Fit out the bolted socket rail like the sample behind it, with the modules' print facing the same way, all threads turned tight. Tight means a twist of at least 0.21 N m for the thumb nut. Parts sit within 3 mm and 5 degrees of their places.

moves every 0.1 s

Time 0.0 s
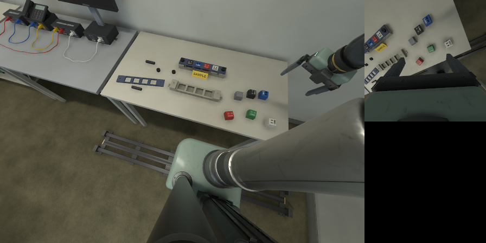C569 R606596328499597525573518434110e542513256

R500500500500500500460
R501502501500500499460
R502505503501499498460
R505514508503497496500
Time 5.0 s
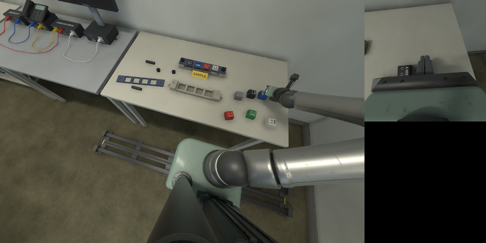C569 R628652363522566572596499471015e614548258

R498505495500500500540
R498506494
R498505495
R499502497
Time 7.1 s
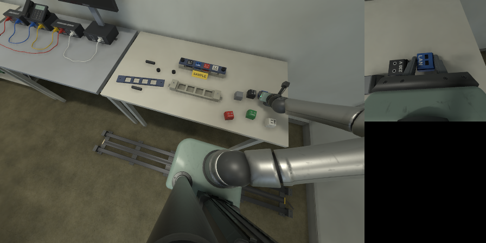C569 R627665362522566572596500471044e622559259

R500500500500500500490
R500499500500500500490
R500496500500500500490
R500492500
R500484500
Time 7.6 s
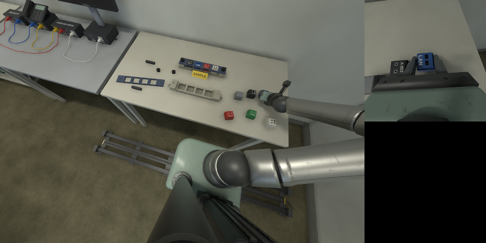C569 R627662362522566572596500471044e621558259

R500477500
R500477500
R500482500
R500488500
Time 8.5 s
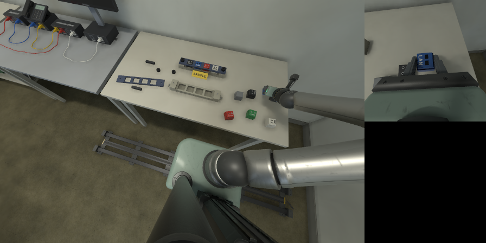C569 R627652362522566572596500471044e615548257

R489493502500496500500
R475491503500491500500
R461492505500485500500
R452494506500482500500
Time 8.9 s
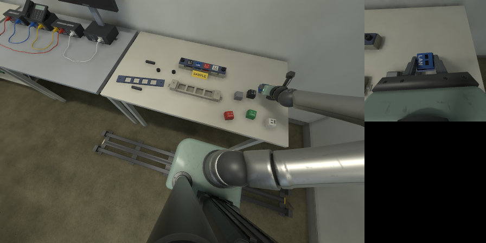C569 R616649364512566574599500484044e613546256

R446498507500480500500
R444500508501479500500
R444500507501479500500
R445500506500479500500
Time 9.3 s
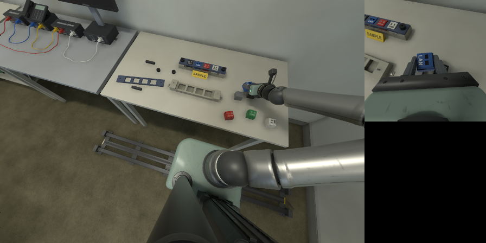C569 R592648367488565575599500516044e615549258

R445500506500479500500
R445500505500479501500
R444499505500479501500
R445500505500479500500
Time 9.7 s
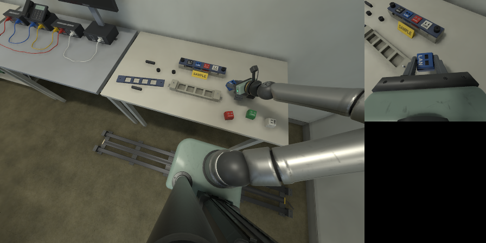C569 R567648369465565567589500547044e616552266

R445500505500479500500
R446500504500479500500
R446500504500479500500
R446499504500479500500e494511535
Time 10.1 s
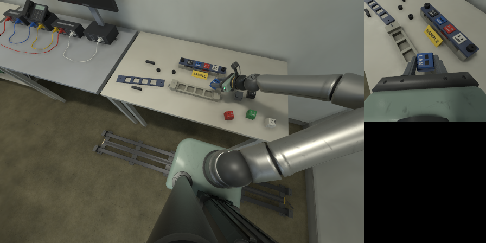C569 R542648371445566552569500573044e614555281

R446499503500479500500e492512536
R448500503500480500500
R449501503500481500500
R457504503500483500500
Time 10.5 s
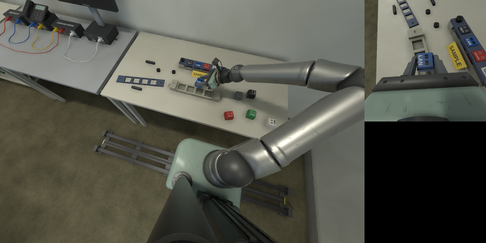C569 R519648373432566532543500590044e609560297

R467509502500487501500
R480516501500492501500
R491522500500496500500
R497522500
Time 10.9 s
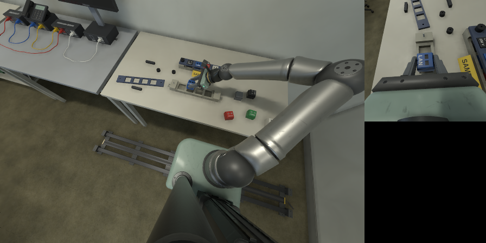C569 R509655373428565522529500596044e606567308

R499518500
R501515500
R501512500
R500511500
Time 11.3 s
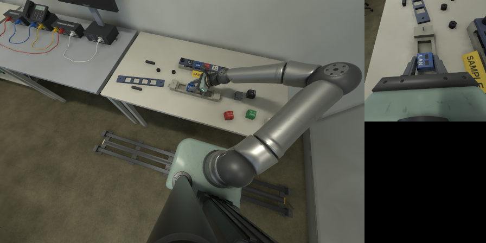C569 R509662373428565522529500596044e606572311

R499506501
R499502500
hold
hold
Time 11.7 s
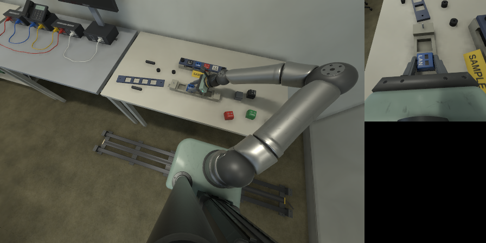C569 R508664373428566522529500596044e606573311

R500501500500500500510
R500501500500500500504
hold
hold
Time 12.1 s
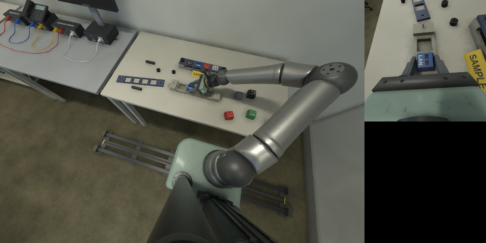C569 R508664373428566522529500596048e606573311

R500497501
R500494500
R500488500
R500479500e502490491
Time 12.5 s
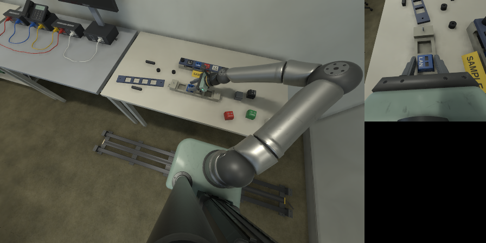C569 R508660373428566522529500596048e605570310

R500477500e501488490
R500480500e499487492
R499485500e499490494
R500492500e500495497
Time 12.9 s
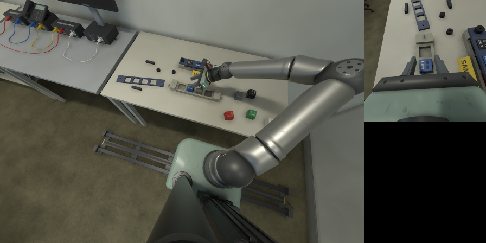C569 R508652373428566522529500596048e605565307

R500497500e500498499
R500499500e500500499
Re500501500
hold
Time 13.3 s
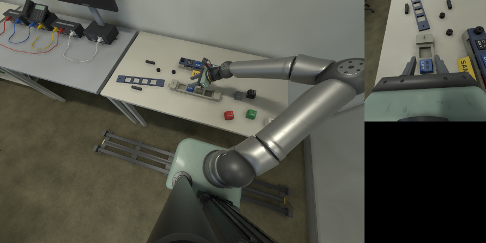C569 R508651373428566522529500596048e605565306

hold
B500498500
B500490500
B500480500
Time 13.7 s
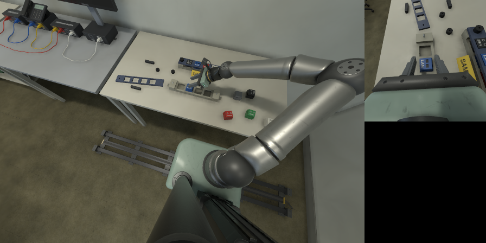C569 R509651373428566522529500596048e605565307

B500469500
B500460500
B500452499
B500446499
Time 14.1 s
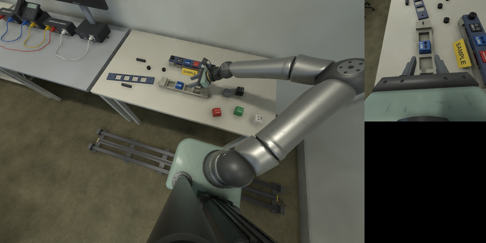C569 R509651373428566522529500596048e602565307

B500440500
B500437500
B500435499
B500435499
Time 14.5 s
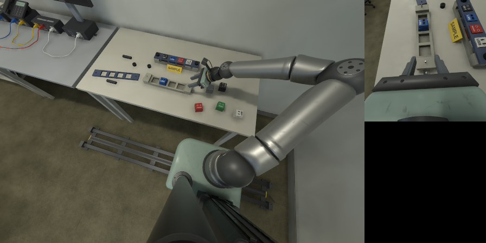C569 R509651373428566522529500596048e602565307

B500437500
B500441500
B501446499
B501452499
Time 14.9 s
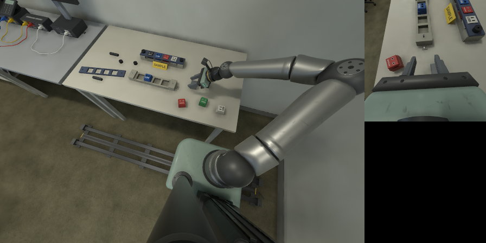C569 R508651373428566522529500596048e602565307

B500460500
B500469500
B500479500
B500489500
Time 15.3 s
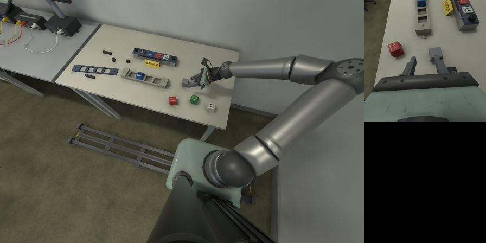C569 R508651373428566522529500596048e605565307

hold
hold
hold
hold
hold
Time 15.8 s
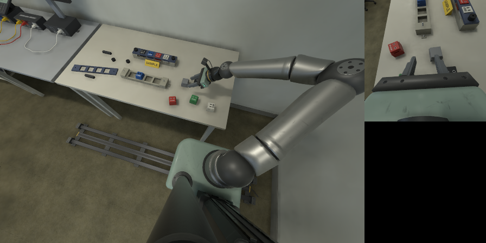C569 R508651373428566522529500596048e605565306

R503500497500500500518
R507501493
R516501483500499500500
R525502474
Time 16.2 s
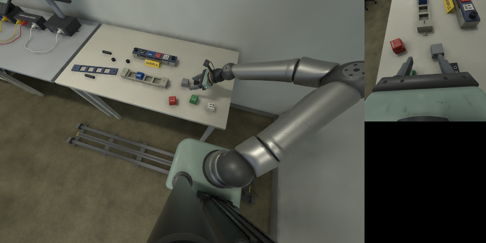C569 R512652369428566522529500596066e609565302

R532503467500499499500
R535504464500498499500
R536504463e524503455
R536503463499498500500e522504454
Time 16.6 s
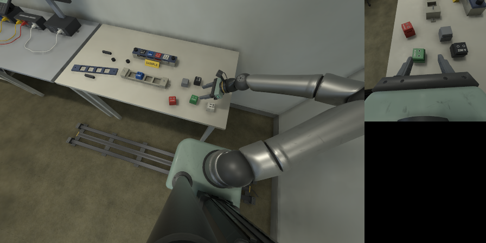C569 R527653354428566521527499596066e619564284

R532503466e516503458
R527503472e511502463
R521503479500499499500e507501472
R515502485
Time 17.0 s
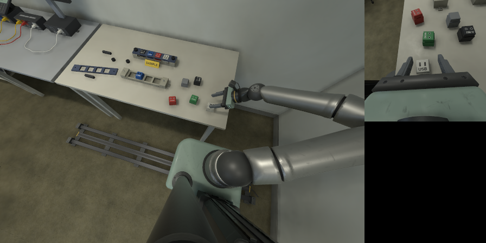C569 R540654341428567519525499597066e624565267

R508501492
R503500496
R501500499
hold
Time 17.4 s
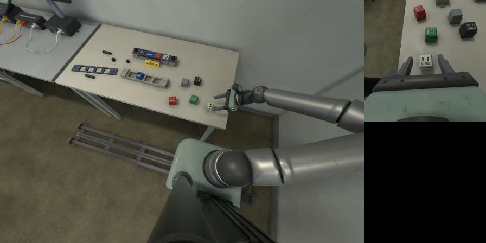C569 R542655339428567519525499597066e625565264

R500500500
hold
R500501500
R498503500
R496506501499500500500
